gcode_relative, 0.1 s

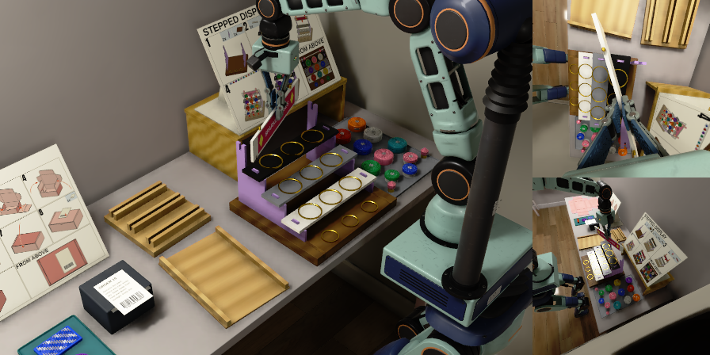R 520 57 284, 0 0 -100, 92 38 0, 5. Base. Camera -510 1113 1206, 56 -56 -61, -71 -70 -1

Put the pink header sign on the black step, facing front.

G91 G1 X7.1 Y-7.7 Z-0.7 A0.2 B0.2 C-4.1 S0.0
